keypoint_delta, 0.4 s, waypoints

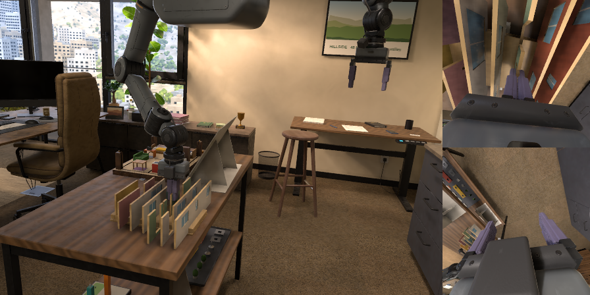R 493 64 1169, 0 100 0, 83 0 -55, 94. L -139 459 1086, 0 100 0, 97 0 -25, 5. Base. Camera 544, 1 25 97, 100 -5 0

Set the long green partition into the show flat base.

R500500500 L496416510495501502504501499 B500500500
